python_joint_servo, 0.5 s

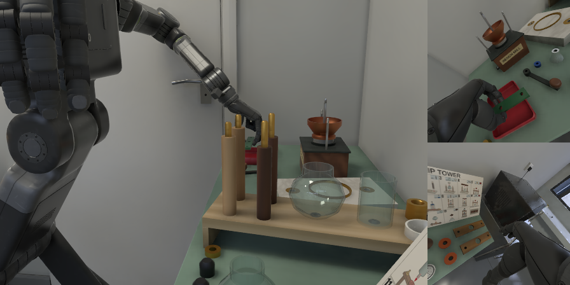R joints 116 102 -96 132 -120 105 -100, 286 -499 349, 0 0 -100, 50 -87 0, 96, tips 15 -12 123, 21 106 124, 4 106 125, -13 107 122, -28 104 102. L joints 58 83 -99 112 21 -29 72, 371 397 64, 3 -1 -100, -100 3 -3, 18, tips 15 -30 124, 24 -63 125, 6 -63 125, -10 -43 56, -22 -41 51. Torso joints 372. Base. Camera 440 -759 377, -15 95 -26, 99 15 -3
right.servo_j([2.027, 1.788, -1.683, 2.295, -2.086, 1.825, -1.752])
right.gripper.move(0.096)
right.move_thumb(0.015, -0.012, 0.123)
right.move_index(0.021, 0.106, 0.124)
right.move_middle(0.004, 0.106, 0.125)
right.move_ring(-0.013, 0.107, 0.122)
right.move_little(-0.028, 0.104, 0.102)
left.servo_j([1.013, 1.450, -1.735, 1.959, 0.365, -0.507, 1.253])
left.gripper.move(0.018)
left.move_thumb(0.015, -0.030, 0.124)
left.move_index(0.024, -0.063, 0.125)
left.move_middle(0.006, -0.063, 0.125)
left.move_ring(-0.010, -0.043, 0.056)
left.move_little(-0.022, -0.041, 0.051)
torso.move(0.372)
base.move(0.000, 0.000, 0.000)

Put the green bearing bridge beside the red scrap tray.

left.servo_j([0.979, 1.429, -1.734, 1.932, 0.303, -0.492, 1.309])
left.gripper.move(0.003)
left.move_thumb(0.017, -0.046, 0.119)
left.move_index(0.023, -0.054, 0.122)
left.move_middle(0.006, -0.056, 0.122)
left.move_ring(-0.010, -0.042, 0.056)
left.move_little(-0.021, -0.041, 0.051)
